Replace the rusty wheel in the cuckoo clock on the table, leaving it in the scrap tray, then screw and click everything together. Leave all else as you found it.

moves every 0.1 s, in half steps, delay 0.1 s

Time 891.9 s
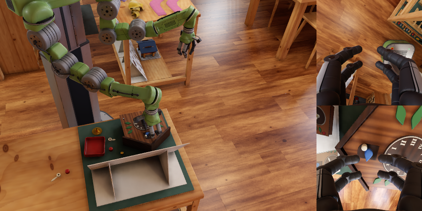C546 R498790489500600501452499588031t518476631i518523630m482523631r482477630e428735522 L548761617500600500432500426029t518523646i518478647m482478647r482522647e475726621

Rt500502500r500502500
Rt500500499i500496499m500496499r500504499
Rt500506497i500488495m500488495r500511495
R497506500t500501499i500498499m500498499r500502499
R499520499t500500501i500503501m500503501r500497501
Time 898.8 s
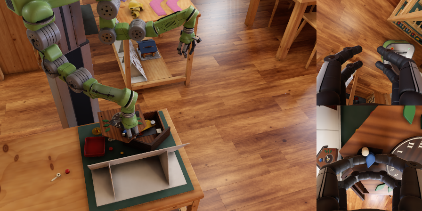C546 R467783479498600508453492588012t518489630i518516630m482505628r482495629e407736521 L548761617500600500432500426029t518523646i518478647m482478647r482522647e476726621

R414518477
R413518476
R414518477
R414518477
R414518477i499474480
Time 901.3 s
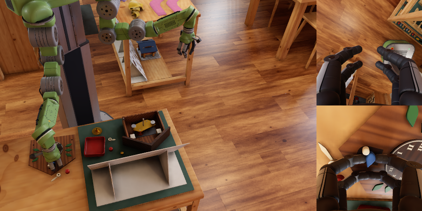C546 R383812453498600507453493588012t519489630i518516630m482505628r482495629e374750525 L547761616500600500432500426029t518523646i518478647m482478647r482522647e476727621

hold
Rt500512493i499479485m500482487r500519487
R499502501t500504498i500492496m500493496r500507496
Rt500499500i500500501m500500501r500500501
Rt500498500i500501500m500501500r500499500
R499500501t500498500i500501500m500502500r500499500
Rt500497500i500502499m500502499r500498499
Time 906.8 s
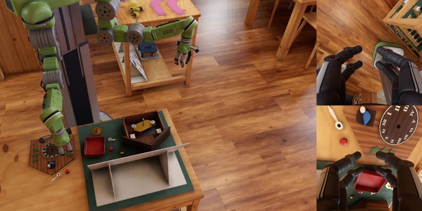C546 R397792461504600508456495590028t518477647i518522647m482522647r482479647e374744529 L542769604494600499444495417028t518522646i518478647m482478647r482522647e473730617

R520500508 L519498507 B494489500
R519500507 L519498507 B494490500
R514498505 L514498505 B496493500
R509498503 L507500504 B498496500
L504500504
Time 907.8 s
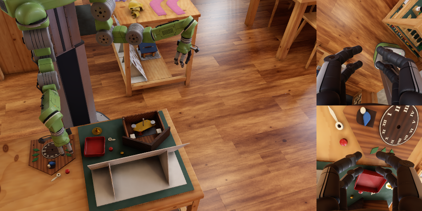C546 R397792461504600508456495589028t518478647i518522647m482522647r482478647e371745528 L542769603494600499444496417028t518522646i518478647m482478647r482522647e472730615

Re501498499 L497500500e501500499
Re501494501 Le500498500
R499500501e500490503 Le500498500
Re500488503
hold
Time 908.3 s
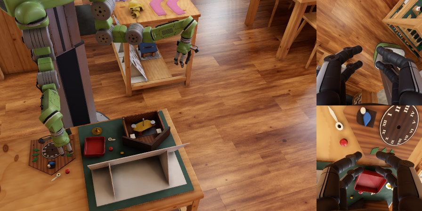C546 R397792461504600508456494589028t518478647i518522647m482522647r482478647e370743528 L541769603494600499444496417028t518522646i518478647m482478647r482522647e472730615

hold
hold
hold
hold
L499498501
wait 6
R499500501
hold
hold
R501494501 L497502497
R517474511500502497500e503496500 L491508489499498501500
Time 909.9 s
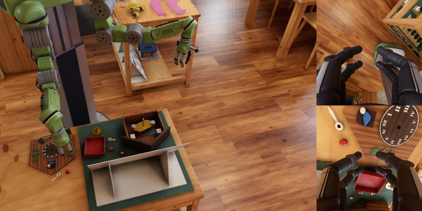C546 R397792461504600508456495589028t518478647i518522647m482522647r482478647e370742528 L541769603494600499444496417028t518522646i518478647m482478647r482522647e472730615

R532454519e507494501 L491508489
R524464515500502497500e506496500 L494502495500498500500
R509484505e503498497
R499498501501500499500e501500496
Re501500496
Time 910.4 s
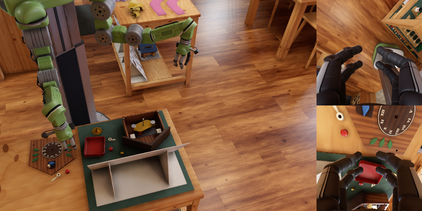C546 R402785463506600508457496590028t518478647i518522647m482522647r482478647e371742528 L541771602494600498445495416028t518522646i518478647m482478647r482522647e472731614

hold
R499500501 L499500501
R499500501e500498500 Le503502500
R499502501e500496500 Le501502499
Re500492500
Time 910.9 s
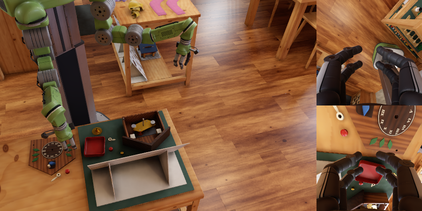C546 R402786463506599508457495590028t518478647i518522647m482522647r482478647e371741529 L541771602494600498445495416028t518522646i518478647m482478647r482522647e472731614

hold
hold
hold
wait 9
L499500501
hold
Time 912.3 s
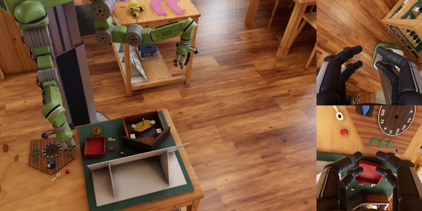C546 R402786463506599508457495590028t518478647i518522647m482522647r482478647e371741529 L541771602494600498445495417028t518522646i518478647m482478647r482522647e472731614

hold
R503500503
R523502513501502496500 L497500500
R542504523501504493500 L496502499
R533504520
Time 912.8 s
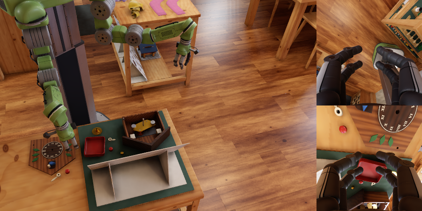C546 R406787466509599509458496591028t518478647i518522647m482522647r482478647e372742530 L540771601494600498445495416028t518522646i518478647m482478647r482522647e472732614

R513500510500502497500
L499498501
R497500500
hold
L497498500500502500500
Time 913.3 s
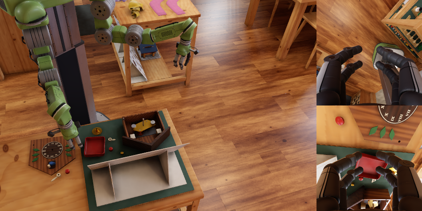C546 R408787467510599508459496591028t518478647i518522647m482522647r482478647e372743530 L540771601494600498445495416028t518522646i518478647m482478647r482522647e472732614

L499498499500506500500
L497498494499512501500
L497498492497518500500
L497498489497526500500
L495500487497532500500
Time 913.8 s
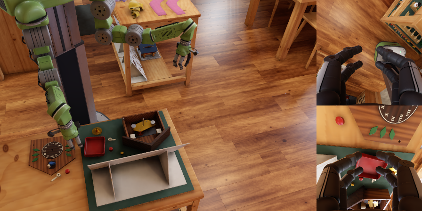C546 R408787467510599508459496591028t518478647i518522647m482522647r482478647e372743530 L540771600493600498437494423028t518522646i518478647m482478647r482522647e472731614

L494498483494540500500e503502494
L494498480494546500500e503504494
L495498476494550500500e503500491
L494498475494556500500e503496491
L493498472493562499500e503496491
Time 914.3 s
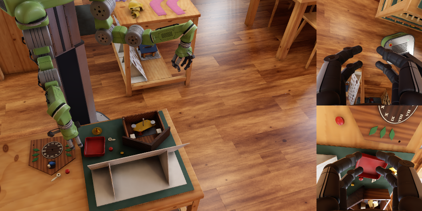C546 R408787467510599509459496591028t518478647i518522647m482522647r482478647e372743530 L539771594491600497409491459028t518522646i518478647m482478647r482522647e472731612

L492500471492568500500e501498490
L491500469492572500500e502500489
L488498466490576499500e502498489
L489498465487582499500e501496487
L486498462487586499500e502496486
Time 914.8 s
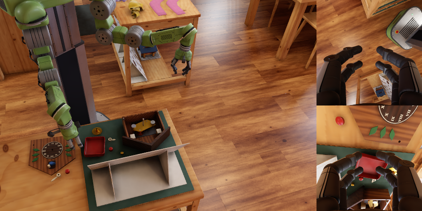C546 R408787467510599509459496591028t518478647i518522647m482522647r482478647e372743530 L537771585489599495404491525028t518522646i518478647m482478647r482522647e473730609

L486498462487588499500e504498484
L485498461486592498500e502496483
L483498459486594498500e502496483
L482498458483596498500e502494483
Re501508496 L480498460483598498500e501492484
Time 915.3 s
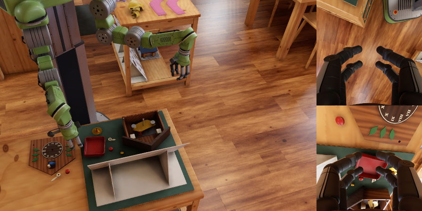C546 R408787467510599509459496591028t518478647i518522647m482522647r482478647e372743530 L534771574486599493455500589028t518522646i518478647m482478647r482522647e473729605

L479498458483600498500e501494482
L479498458481600496500e501496482
L479496458481600496500e501496482
L476496461480600495500
L475498460479598496500
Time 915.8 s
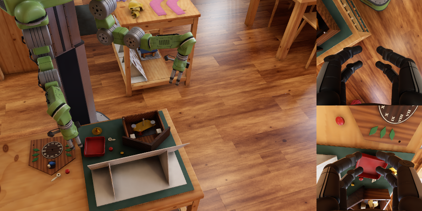C546 R408787467510599508459496591028t518478647i518522647m482522647r482478647e372744530 L529771563482598492542515589028t518522646i518478647m482478647r482522647e472727601

L473498461479598496500e499494483
L475496463479596496500e499498483
L475496463479594496500e499498483
L475496465479590496500e499496483
L474498467479588496500e498496484
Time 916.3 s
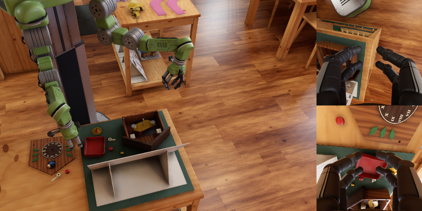C546 R408787467510599509459496591028t518478647i518522647m482522647r482478647e372744530 L523770553478597491592524530028t518522646i518478647m482478647r482522647e472726598

L474498470479584496500e497496486
L475496471479580496500e497496486
Re501502499 L477496472480576498500e498494487
L477496472480572498500e498496487
L478498477480566498500e497498489
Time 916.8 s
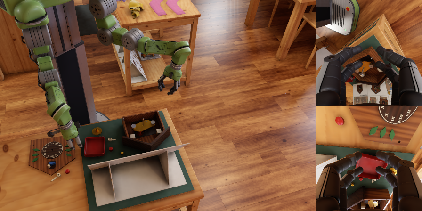C546 R408787467510599508459496591028t518478647i518522647m482522647r482478647e372744530 L517770544474596491585518450028t518522646i518478647m482478647r482522647e471724593

L478498479483562498500e495498490
R499498501 L480496481483556498500
L483496484484550499500
L484498488486544498500
L486498489487540499500e498504493
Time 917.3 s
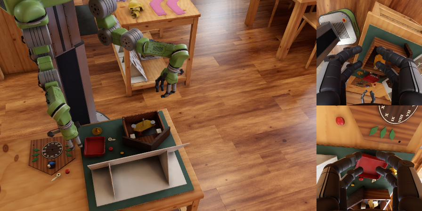C546 R408787467510599509459496591028t518478647i518522647m482522647r482478647e372744530 L512770539471595491551507414028t518522646i518478647m482478647r482522647e469723591

L487498490490534499500
L490496490493526499500
L493496493493518499500
L494500497494512500500
L496500502497508500500
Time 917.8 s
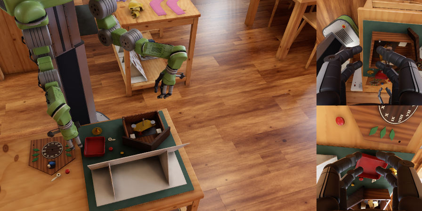C546 R408787467510599509459496591028t518478647i518522647m482522647r482478647e372744530 L510770536470595491530500405028t518522646i518478647m482478647r482522647e469723590

hold
L499498501
hold
hold
R524498515500500497500 L485510478499498501500
R553502528501502493500 L473524453499498504500
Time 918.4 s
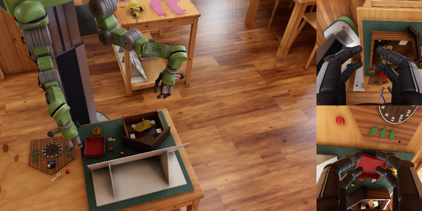C546 R408787467510599509459496591028t518478647i518522647m482522647r482478647e372744530 L509770536470595491529500404028t518522646i518478647m482478647r482522647e469722590

R573518539501506490500 L463534432497500506500
R582534544502506489500 L458538422497500506500
R588540547502504489500 L455542419497500506500
R589534548501504490500 L458544425497500506500
R592516551 L470548444496498504500
